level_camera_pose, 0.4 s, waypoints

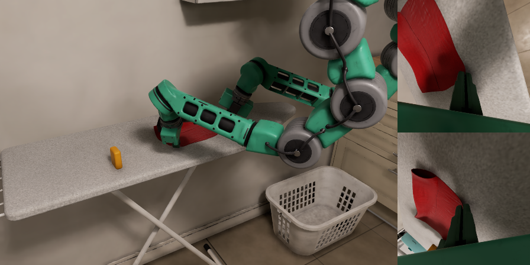R 82 562 1096, -44 90 8, 88 44 -16, 2. L -73 567 968, 7 90 43, -15 44 -89, 2. Base. Camera 1453, 0 47 88, 100 0 0
R521640524456590508588544484002 L482642492507590543485544411002 B500500500

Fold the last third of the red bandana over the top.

R523642523457590507589543484000 L482643491507590543485544411000
